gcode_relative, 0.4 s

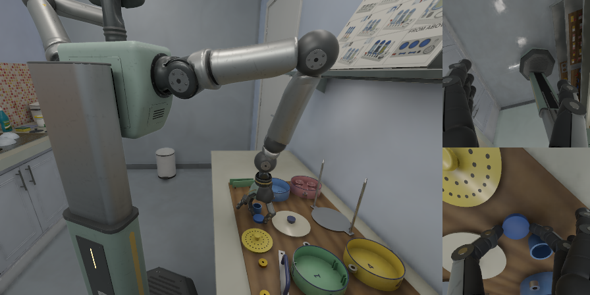R 155 -481 848, 1 1 -100, 45 89 1, 39, tips 0 -29 145, 23 90 139, 0 27 147, -23 89 140. L 429 360 1303, 0 0 -100, 0 -100 0, 126, tips 0 76 145, 23 -74 147, 0 -74 147, -23 -74 147. Base. Camera -500 -547 1367, 88 31 -35, 34 -94 2

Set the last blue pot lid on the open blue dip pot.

T1 G91 G1 X8.9 Y-0.1 Z32.1 A0.0 B0.0 C0.0 S24.4
T1 M100 (index) 0.0 -4.8 2.9
T1 M100 (ring) 0.0 -6.5 3.3
